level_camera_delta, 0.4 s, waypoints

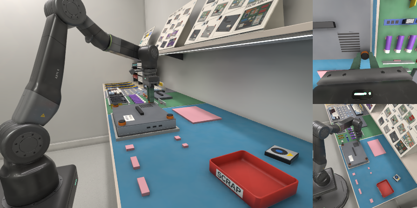R -35 189 851, 0 100 0, -36 0 93, 24. Base. Camera 256, -1 24 97, 100 3 0

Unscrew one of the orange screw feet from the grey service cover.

R501500501500388499496 B500500500
